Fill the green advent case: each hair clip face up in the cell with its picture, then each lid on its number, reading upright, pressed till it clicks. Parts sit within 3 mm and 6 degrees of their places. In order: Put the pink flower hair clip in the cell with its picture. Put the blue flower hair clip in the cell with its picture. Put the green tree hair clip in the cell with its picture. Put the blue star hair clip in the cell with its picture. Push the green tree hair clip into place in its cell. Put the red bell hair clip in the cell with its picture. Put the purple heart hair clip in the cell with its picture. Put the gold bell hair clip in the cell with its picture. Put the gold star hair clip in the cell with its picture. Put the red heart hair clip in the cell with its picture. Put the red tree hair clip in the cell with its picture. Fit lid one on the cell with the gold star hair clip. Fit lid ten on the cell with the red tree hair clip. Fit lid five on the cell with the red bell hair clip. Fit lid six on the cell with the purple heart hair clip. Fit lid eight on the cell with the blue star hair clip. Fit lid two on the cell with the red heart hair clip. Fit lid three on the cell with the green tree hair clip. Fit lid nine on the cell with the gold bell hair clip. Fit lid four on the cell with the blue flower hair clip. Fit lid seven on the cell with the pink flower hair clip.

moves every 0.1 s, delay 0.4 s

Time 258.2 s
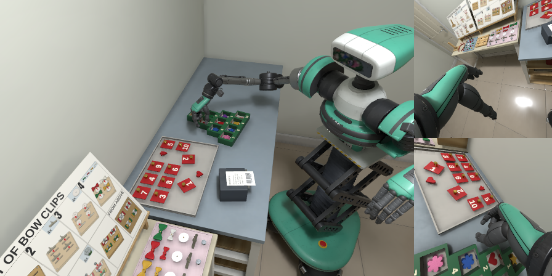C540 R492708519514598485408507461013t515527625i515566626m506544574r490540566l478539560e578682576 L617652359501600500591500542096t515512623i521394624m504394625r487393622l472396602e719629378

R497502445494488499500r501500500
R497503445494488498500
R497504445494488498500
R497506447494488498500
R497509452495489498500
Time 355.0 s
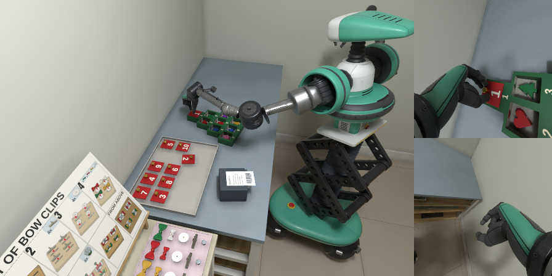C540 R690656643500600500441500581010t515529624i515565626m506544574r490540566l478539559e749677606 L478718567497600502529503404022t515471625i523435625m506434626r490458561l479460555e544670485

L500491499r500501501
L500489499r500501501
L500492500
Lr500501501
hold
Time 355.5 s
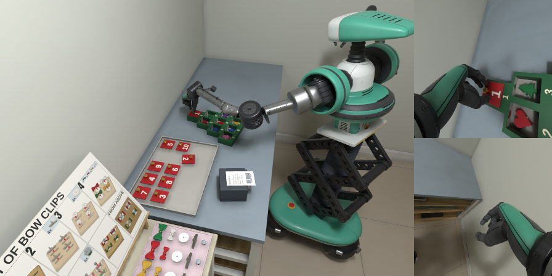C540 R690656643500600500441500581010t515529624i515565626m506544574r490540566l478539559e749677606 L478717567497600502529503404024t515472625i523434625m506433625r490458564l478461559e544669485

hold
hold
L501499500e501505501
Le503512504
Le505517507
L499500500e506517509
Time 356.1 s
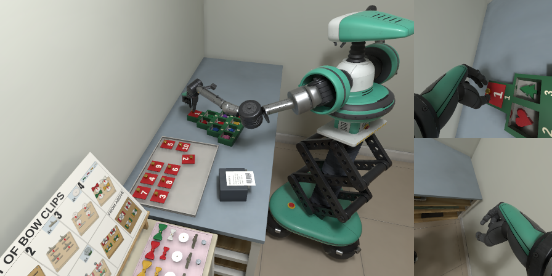C540 R690656643500600500441500581010t515529624i515565626m506544574r490540566l478539559e749677606 L478714567497600502529503404024t515472625i523434625m506433625r490460566l478461560e544668485

Le506517510
L500499500e507517511
Le507517513
Le508516515
Le507513513
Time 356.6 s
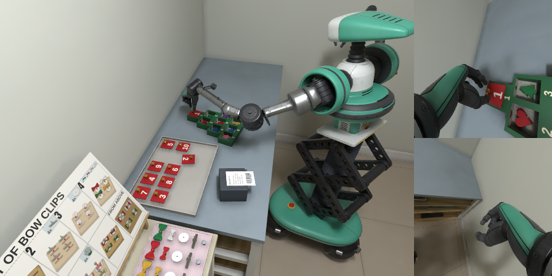C540 R690656643500600500441500581010t515529624i515565626m506544574r490540566l478539559e749677606 L478714567497600502529503404024t515473625i523434625m506433625r490460566l478461560e545674487

hold
hold
hold
hold
L499496498500499500500
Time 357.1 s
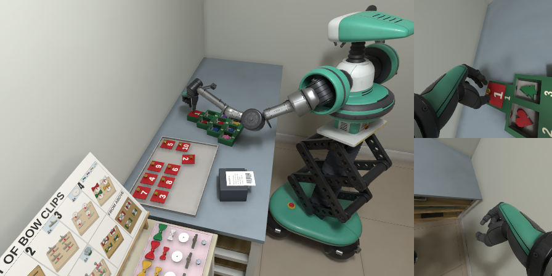C540 R690656643500600500441500581010t515529624i515565626m506544574r490540566l478539559e749677606 L478714567497600502529503404024t515473625i523434625m506433625r490460566l478461560e549682494

L498492494500497500500
L497490484500494500500
L496490474500491500500
L493491462500487500500
L491494454500485499500
L490496449500484499500
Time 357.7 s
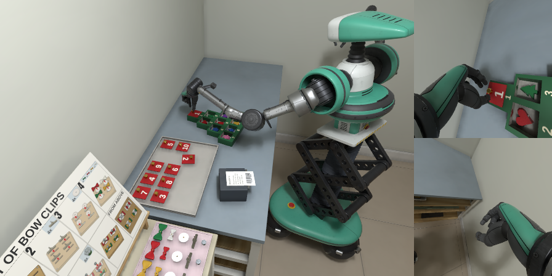C540 R690656643500600500441500581010t515529624i515565626m506544574r490540566l478539559e749677606 L477713566497600502531503405024t515473625i523434625m506433625r490460566l478461560e549682493

L490497448500483499500
L489499448500483499500e511501470
L489500448499483499500e511501474
L490502447499483499500e512502477
L490503448499483499500
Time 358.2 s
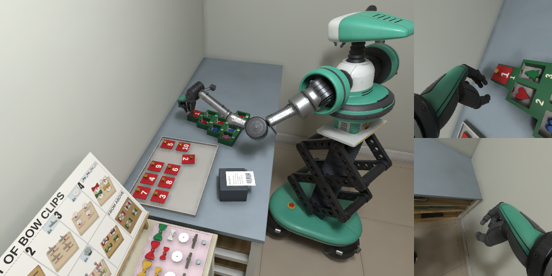C540 R690656643500600500441500581010t515529624i515565626m506544574r490540566l478539559e749677606 L474709547497600502552503414024t515473625i523434625m506433625r490460566l478461560e551683477

L490506450500484499500
L491510454500485499500
L493514463499487499500
L495516474499490499500
L497515487499494500500
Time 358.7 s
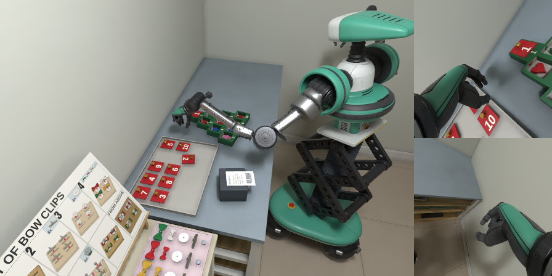C540 R690656643500600500441500581010t515529624i515565626m506544574r490540566l478539559e749677606 L468709519498600501575502434024t515473625i523434625m506433625r490460566l478461560e557684463

L499511496
L500506500
hold
hold
hold
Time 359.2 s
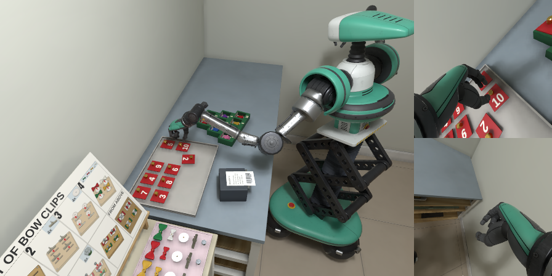C540 R690656643500600500441500581010t515529624i515565626m506544574r490540566l478539559e749677606 L465715502499600501587501451024t515473625i523434625m506433625r490460566l478461560e562687459

L500506500500499499500
L500512500
L500516500
L500514500500500499500
L501511500
L500506500
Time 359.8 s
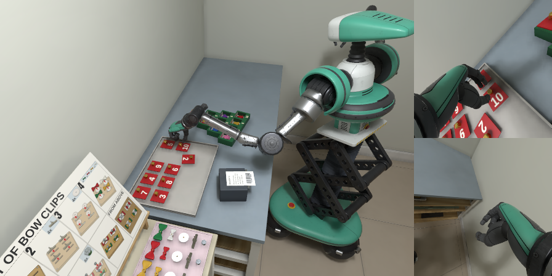C540 R690656643500600500441500581010t515529624i515565626m506544574r490540566l478539559e749677606 L465718502499600500588501452024t515473625i523434625m506433625r490460566l478461560e562687459

L500503500
hold
hold
Lt500494500i500505500m500504500
hold
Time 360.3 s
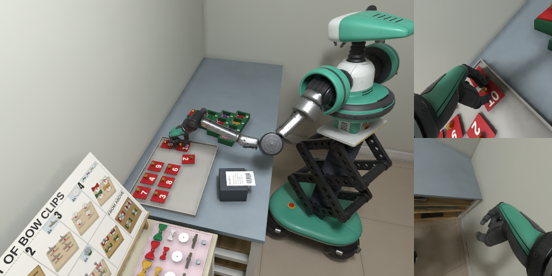C540 R690656643500600500441500581010t515529624i515565626m506544574r490540566l478539559e749677606 L465724502501600500588500452024t515473625i523434625m506433625r490460566l478461560e563689460

Li500505500m500504500
Lt500495500i500505500m500505500
Li500504500
Lt500499500i500501500m500502500
Lt501496498i500501499m500500499l501500499
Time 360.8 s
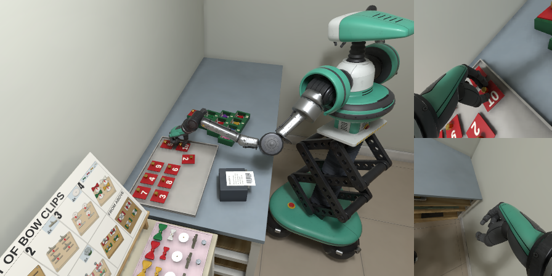C540 R690656643500600500441500581010t515529624i515565626m506544574r490540566l478539559e749677606 L465724502501600500588500452016t515468625i523438625m506437625r490460566l478461560e563689460

Lt501491496i499503498m500502498r500500497l501500497
Lt501489496i499505498m500504498
Lr500500497
Lt501492498r500500497l501500497
hold
Lr500500497
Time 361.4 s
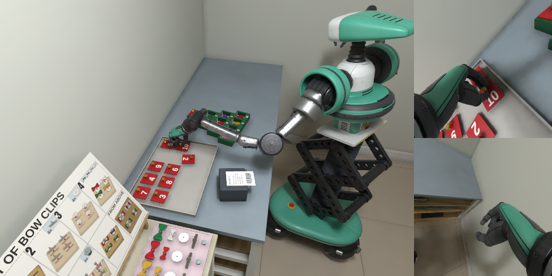C540 R690656643500600500441500581010t515529624i515565626m506544574r490540566l478539559e749677606 L465724502501600500588500452009t515464624i523440625m506439625r490460564l479461558e563689460

L500499500t501491497i499506498r500500497l500500498
L500497500
L500491500m500504498r500499497l500500498
L500483499
L502476500
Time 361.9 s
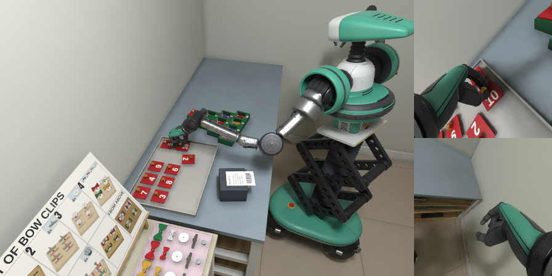C540 R690656643500600500441500581010t515529624i515565626m506544574r490540566l478539559e749677606 L465724502501600500588500452009t515464624i523441625m506440625r490460561l479461555e563689460

L504471502500501500500r499499499l500499499
L512470510500502500500
L525473521500503500500
L536480529500503500500i500503499m500506498r500498499l500499499
L543487534500504500500
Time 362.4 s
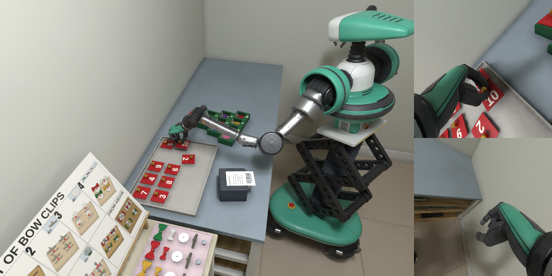C540 R690656643500600500441500581010t515529624i515565626m506544574r490540566l478539559e749677606 L465718502500600500588500452009t515464624i523441625m506440624r490460557l479461552e562687460

L545494536500504500500
L546498537501504499500
L546499537501504499500
L546500537500504499500
L546500537500504500500
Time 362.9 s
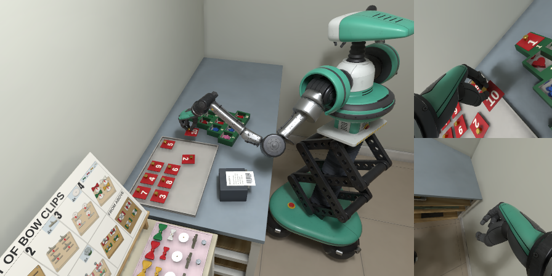C540 R690656643500600500441500581010t515529624i515565626m506544574r490540566l478539559e749677606 L479706513499600500585501448008t515463624i524443624m506439625r490458556l478459551e565689457

L545500537501504500500
L545500536501504499500t499492498i499502500l500499500
L545500536500504499500e495501507
L545500536500504500500e493500509
L546502536501504500500e493502513
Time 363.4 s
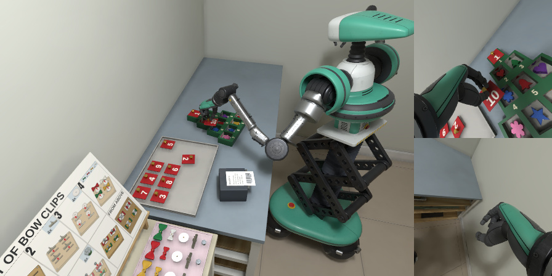C540 R690656643500600500441500581010t515529624i515565626m506544574r490540566l478539559e749677606 L502706533499600500582501442008t516463624i524443624m507439625r490457556l478459551e570694458

L545504536501504500500
L543508534501504500500
L534513528500503499500
L522520518500502499500
L511522509
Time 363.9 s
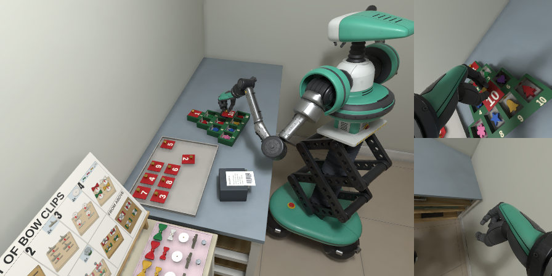C540 R690656643500600500441500581010t515529624i515565626m506544574r490540566l478539559e749677606 L526706552498600501577502437008t515464624i523443625m507439625r490457556l478458551e568696462

L504518502
L501510500
L500504500
hold
hold
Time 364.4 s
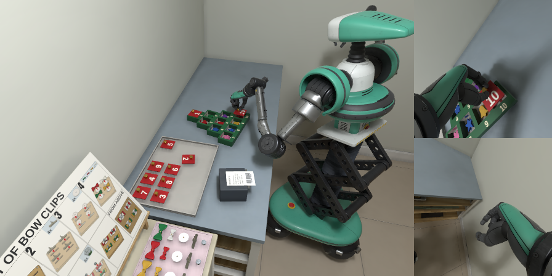C540 R690656643500600500441500581010t515529624i515565626m506544574r490540566l478539559e749677606 L541714564499600501575502433008t515464624i523443625m507439625r490457556l478458551e568699469

hold
L499502499501502500500t500493498i500500499m499505498
L499504499502503500500t499495498m499504498
L498505499502503501500t499496498i500499500
L498505499502503501500t499497499i500499501m500503499r500500501l501501501
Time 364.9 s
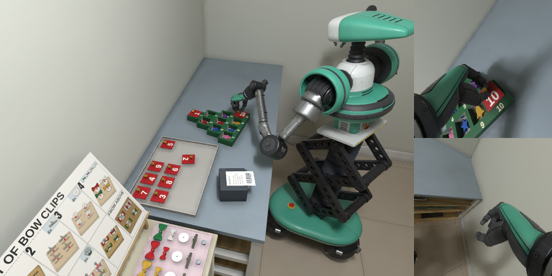C540 R690656643500600500441500581010t515529624i515565626m506544574r490540566l478539559e749677606 L541717564499600501575502433008t515464624i523443625m507439625r490457556l478458551e569700468

L498506499r500501502l501501502
L499505499
Lm500501500r500501502
L499502500t500496499l500501501
Lt500497499
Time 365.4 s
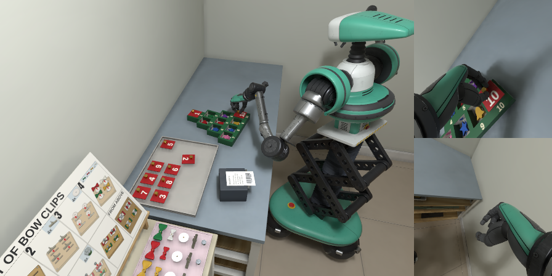C540 R690656643500600500441500581010t515529624i515565626m506544574r490540566l478539559e749677606 L541718564498600504571504430009t515465624i524441625m506440624r490457556l478458551e570699465

L499502500r500500501l501500501
Ll501500501
L499503500
L499506500500500499500r500500501
L500510499499500499500
L501513498
L500515498498500499500i500502499
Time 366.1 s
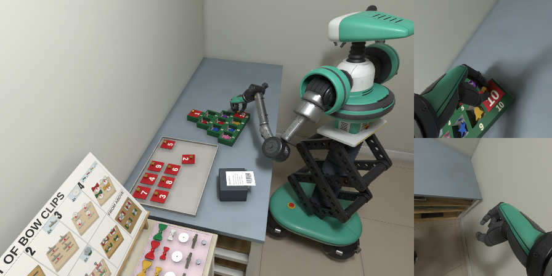C540 R690656643500600500441500581010t515529624i515565626m506544574r490540566l478539559e749677606 L541719564498600504571504430010t514465624i524441625m506440624r490458559l479460554e571700464

L500516499
hold
hold
L499514499
L498509500500499500500
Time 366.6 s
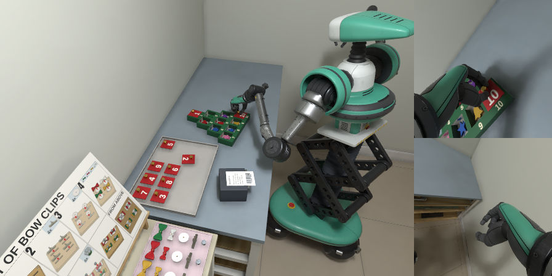C540 R690656642500600500441500581010t515529624i515565626m506544574r490540566l478539559e749677606 L541720564498600504571504430009t514464623i524439626m506439625r490458560l479460554e571700464

L498503501
L498499501
L498497501
L499497500501500501500t501496499i499501500m501500500l500500501
hold
Lt500494499
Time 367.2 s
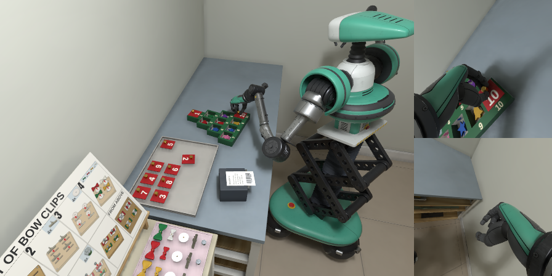C540 R690657643500600500441500581010t515529624i515565626m506544574r490540566l478539559e749677606 L541720564499600504571503430010t514465624i524440625m506440625r490458560l479460554e571700465

Lt500495499
L499499500t500493498i500502499m499501499
L499497500t500489497i500504499m499503499r500500499l500500499
L499495500t500488496r500499497l500499498
L499493500i499504499m500503499
L499493500t500488496i499505498r500499497l500499498
L499494500m500503499l500499498
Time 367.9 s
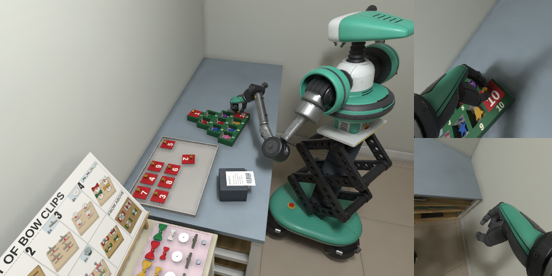C540 R690656643500600500441500581010t515529624i515565626m506544574r490540566l478539559e749677606 L541719564498600504571504430010t515465624i523440625m507440624r490458560l479460555e571700465

Lt500494498i500502499m500501500
L500501501t501501501m500499501r500500501l501500500
Lr500501502l501501501
L500500500
L501497500t501504501i500498501m500497501r499501502l501501502
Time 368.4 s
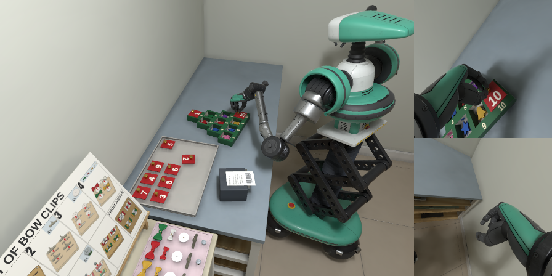C540 R690656643500600500441500581010t515529624i515565626m506544574r490540566l478539559e749677606 L540716564498600504571505430000t515457622i523445624m506444623r490457557l478458552e570699465

L501491500t500510502i500493502m500494501l501502503
L500481500t500514502i500490501m500492501r500501507l500501505
L500472500
L500468500m500496500l500500503
L500470500r500500502l500500502
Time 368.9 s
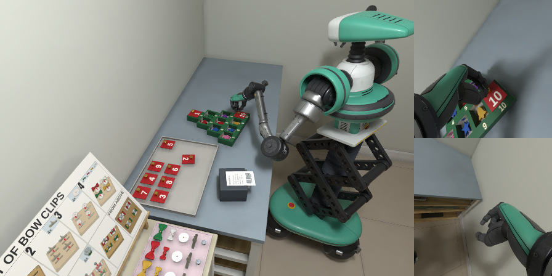C540 R690656643500600500441500581010t515529624i515565626m506544574r490540566l478539559e749677606 L540716564498600504571504430001t515458623i523444624m506442624r490458559l479459553e570699465

L500478500
L500487500
L500494499
hold
hold
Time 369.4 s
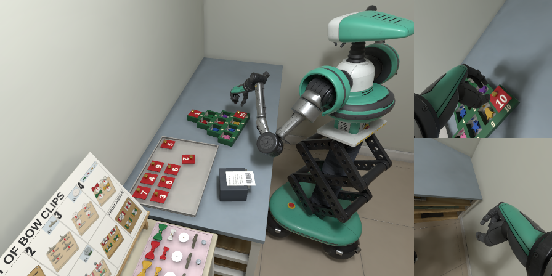C540 R690656643500600500441500581010t515529624i515565626m506544574r490540566l478539559e749677606 L540703564498600505571505430024t515472625i524434625m506434625r490459566l479461558e565697470

hold
L495500498
L490501495499499500500
L480502489499497500500
L471503483500495500500
L462504477500494500500
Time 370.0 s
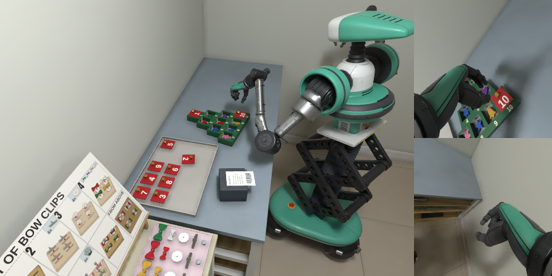C540 R690656643500600500441500581010t515529624i515565626m506544574r490540566l478539559e749677606 L541699564498600505571504430024t515472625i524434625m506433625r490459566l478460559e563696471

L455504473499493500500
L451504471499492500500
L451505471499492500500
L451505471499492500500
L451505471499492500500
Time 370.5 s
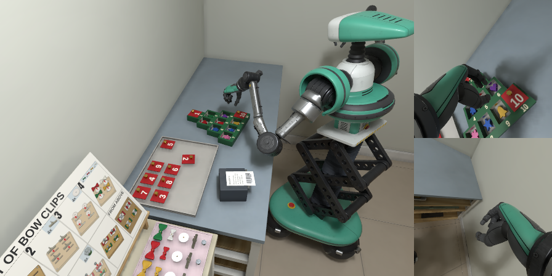C540 R690656643500600500441500581010t515529624i515565626m506544574r490540566l478539559e749677606 L529701557498600504575504435024t515472625i524434625m506433625r490459566l478460559e564695467

L451504471500492500500
L451504471500492501500
L450504471499492501500
L450505471499491500500
L450504471499491500500
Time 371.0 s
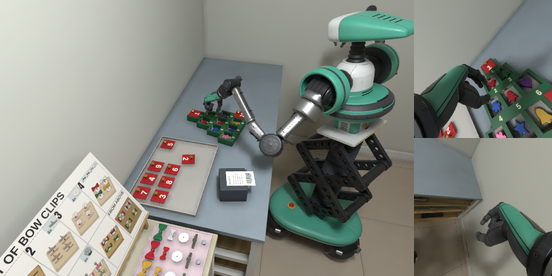C540 R690656643500600500441500581010t515529624i515565626m506544574r490540566l478539559e749677606 L503703542499600502584502446024t515472625i524434625m506433625r490459566l478460559e565693463

L451504471499492501500
L451505471499492501500
L451507471500492501500
L452509472500492501500
L455513474499492500500
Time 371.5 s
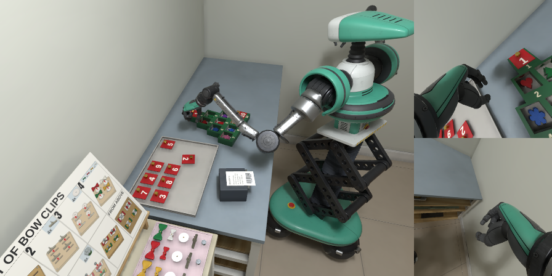C540 R690656643500600500441500581010t515529624i515565626m506544574r490540566l478539559e749677606 L477706526500600501591500459024t515472625i524434625m506433625r490459566l478460559e560688464

L464516480499493501500
L474517486499495501500
L486516493
L494512498500499501500
L499507500500499501500
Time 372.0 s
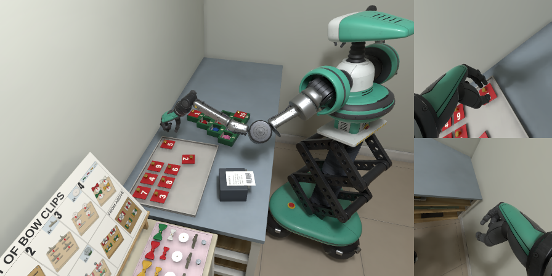C540 R690656643500600500441500581010t515529624i515565626m506544574r490540566l478539559e749677606 L453710511501600501596499472024t515472625i524434625m506433625r490459566l478460559e551680471

hold
hold
L501505501
L501511501499500501500
L500514501
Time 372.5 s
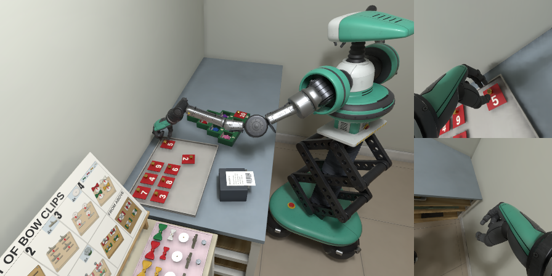C540 R690656643500600500441500581010t515529624i515565626m506544574r490540566l478539559e749677606 L446718507501600501597499476024t515472625i524434625m506433625r490459566l478460559e549678477

L500514501
L500511500
L500506500
hold
L501500500
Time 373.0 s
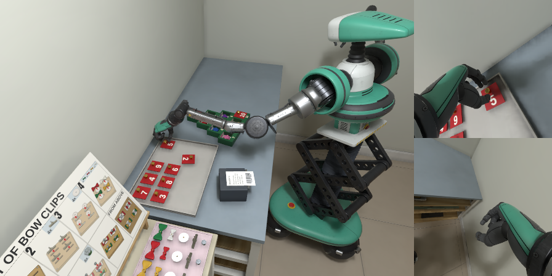C540 R690656643500600500441500581010t515529624i515565626m506544574r490540566l478539559e749677606 L446721507500600500597500477024t515472625i524434625m506433625r490459566l478460559e550679477

Lt500496500i500502500m500502500
Lt500494500i500504500m500505500
Lt500494499i500504500
Lt500494500i500504500m500505500
Li500504500m500505500
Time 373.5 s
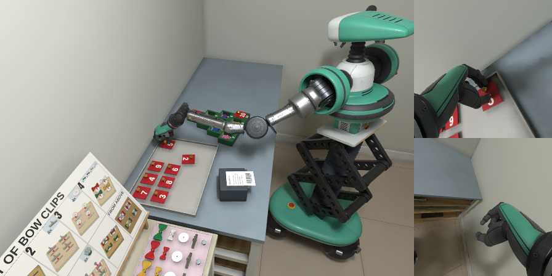C540 R690656643500600500441500581010t515529624i515565626m506544574r490540566l478539559e749677606 L446724508500600500597500477024t515472625i524434625m506433625r490459566l478460559e550680477

Li500504500
Lt500498499i500500499m500501499
Lt500493497i500501499m500502498r500500498l501500499
Lt501489496i499502499m500504498r500500497l501500497
L500500500i499504499m500505498
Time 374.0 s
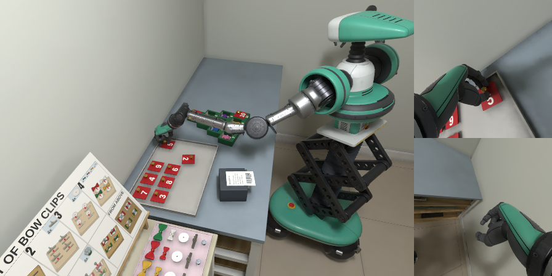C540 R690656643500600500441500581010t515529624i515565626m506544574r490540566l478539559e749677606 L446724507500600500597500477011t515465625i524439625m506439626r490459566l478460559e550680477

Lt500495498i499503499m500504498r500500497
Lr500500497l500500498
Ll500500498
Li500502500m500503499r500500497l500500498
L500498500l500499498
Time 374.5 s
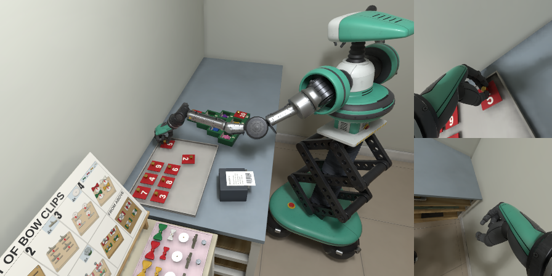C540 R690656643500600500441500581010t515529624i515565626m506544574r490540566l478539559e749677606 L446724507500600500597500477009t516463624i523440625m506439625r490460563l479460557e550680477

L500495500r500499497l500499498
L500487500
L500480500
L501474500500501500500m500504499r499499499l500499499
L506472503
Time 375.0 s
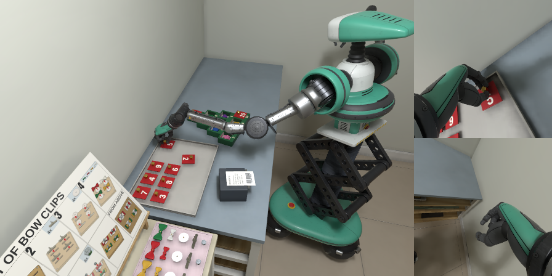C540 R690656643500600500441500581010t515529624i515565626m506544574r490540566l478539559e749677606 L446724508500600500597500477009t516464624i524440625m506440625r490460560l479460554e550680477

L517472511500502500500
L530476519500503500500
L540484525500504500500t500493498i499503499m500504498r500499499
L545490528500504499500t500492498m500505498l500500499e514511481
L547495529500504499500t500491497i499504498
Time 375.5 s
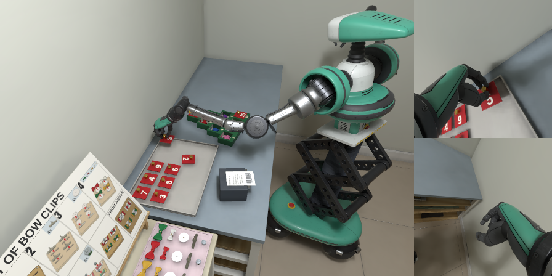C540 R690656643500600500441500581010t515529624i515565626m506544574r490540566l478539559e749677606 L447714508500600500597500476009t516464624i524440625m506440625r490458557l478459552e549678475

L547497530500504499500
L547500530500504499500i500503499
L547500530500504499500m500505497
L548501530500504499500
L548501530500504499500
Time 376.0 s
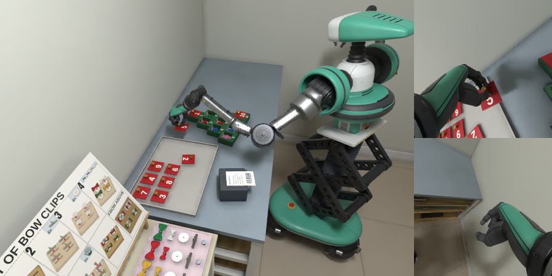C540 R690656643500600500441500581010t515529624i515565626m506544574r490540566l478539559e749677606 L466706520498600499595501470009t515464624i523441625m506440625r490457556l478458551e556683466

L547503530500504499500
L546504530500504499500
L544507529500504499500
L540511526500504499500
L528518518500503500500
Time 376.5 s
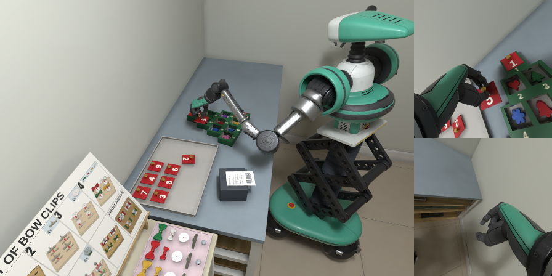C540 R690656643500600500441500581010t515529624i515565626m506544574r490540566l478539559e749677606 L490706536498600499593501464008t515463623i524441625m507440625r490457556l478458551e561690464

L515522509500502500500
L506519503t501493498m499505498
L501513500t500495499i499502500m499504499
L500506500
L500502500
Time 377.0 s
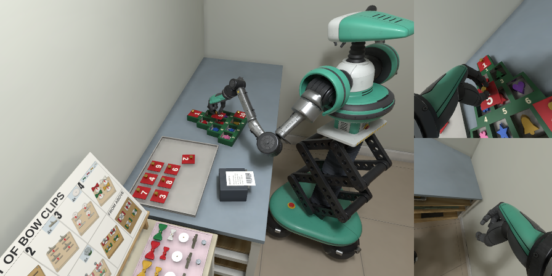C540 R690656643500600500441500581010t515529624i515565626m506544574r490540566l478539559e749677606 L511711550498600499591501458008t515463623i524441625m507440625r490457556l478458551e564695466

hold
hold
L501501500501499500500t500495499l501500501
L501502500501498501500t500496499i500501499m500503499r500500501
L502502501500498501500t500497499r500501502l501501502
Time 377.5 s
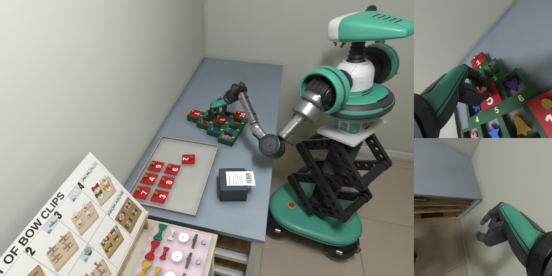C540 R690656643500600500441500581010t515529624i515565626m506544574r490540566l478539559e749677606 L512717550498600499590501457009t515464624i523440625m506440625r490457556l478458551e567696465

L502502501500498501500m500502499r500501502
L501502501500499501500r500501502l500501502
L500502500r500500502
L500502500
hold
L500501500
